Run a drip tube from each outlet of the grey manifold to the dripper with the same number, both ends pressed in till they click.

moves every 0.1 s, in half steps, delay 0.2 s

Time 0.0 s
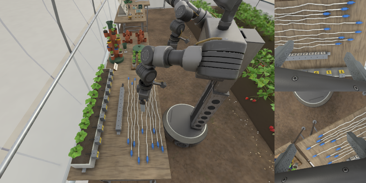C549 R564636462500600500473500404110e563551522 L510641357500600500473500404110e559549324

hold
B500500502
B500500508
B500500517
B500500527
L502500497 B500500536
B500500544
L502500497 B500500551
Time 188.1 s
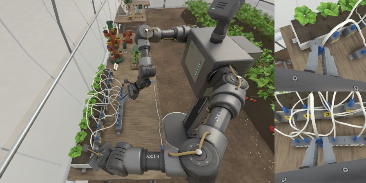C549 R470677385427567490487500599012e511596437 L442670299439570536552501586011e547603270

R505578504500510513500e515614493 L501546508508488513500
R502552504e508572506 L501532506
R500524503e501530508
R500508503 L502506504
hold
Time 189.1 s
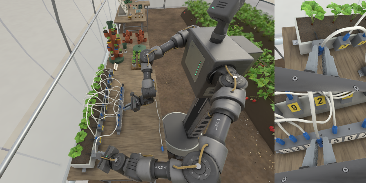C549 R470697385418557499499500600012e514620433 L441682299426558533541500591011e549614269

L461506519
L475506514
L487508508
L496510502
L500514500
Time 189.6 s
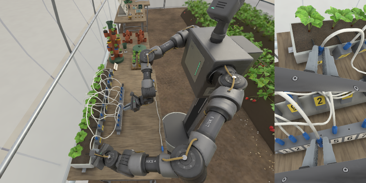C549 R470697385418558499499500600012e514620433 L433684304426558534542500591011e541616275

L501520498498500499500
L501526498498500496500
L503536500498500493500
L504548498496498492500
L505554496497500490500
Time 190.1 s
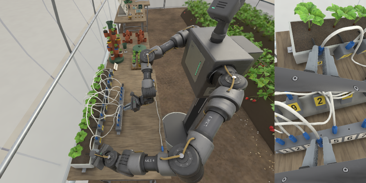C549 R471697385418557499499500600012e514620433 L432687304426558534542500591011e540619277

L505562496497500488500
L505564496
hold
hold
L504532498497502490500
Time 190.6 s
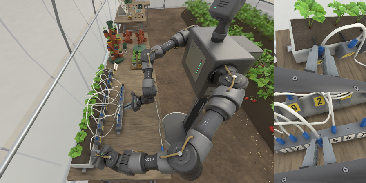C549 R471697385418557499499500600012e514620433 L432689304425557533541501591011e540621277

L503514500499502494500
L502504501501502496500
L502496501500500497500
hold
L500496503500500500500
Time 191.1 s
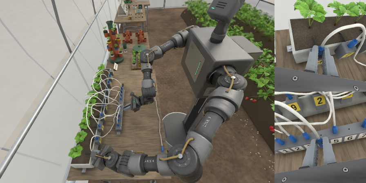C549 R470697385418558499499500600012e514620434 L432689304425557534541500591011e541620276

hold
hold
R482502501e493504512 L502496501500500500512
R463502500e492510521
R453504500e488512526
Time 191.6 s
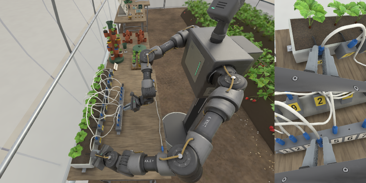C549 R469697384418557499499500600012e514620434 L432689304425558534541500591016e541619276

R458506499e492512521 L500500500
R472508501e494512518
R486508499e498512513
R496510499500500500500e500516510
R500514503e502518507
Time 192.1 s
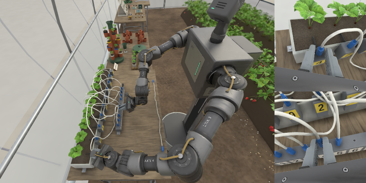C549 R460699384418558499499500600012e512623439 L432689303425558533541500591023e541619276

R502522501500500497500e502520507
R500526500501500496500e502520507
R500528503499500494500e502518507
R500532503500498493500e503522510
R500538503502498491500e502518507
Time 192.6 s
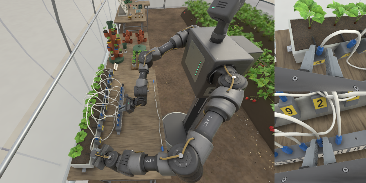C549 R460703385419558499499500600012e513628441 L433688304425557533541500591023e541619276

R500542503501500488500
hold
R502534504
hold
hold
hold
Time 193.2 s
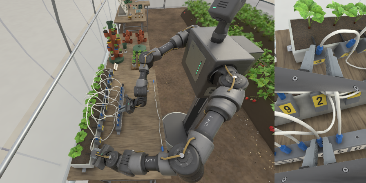C549 R460704385419558499499500600012e513629441 L433688304425557533541500591023e541619276

hold
L491506498
L488508499
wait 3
R503520502500500493500
R502510501501500498500
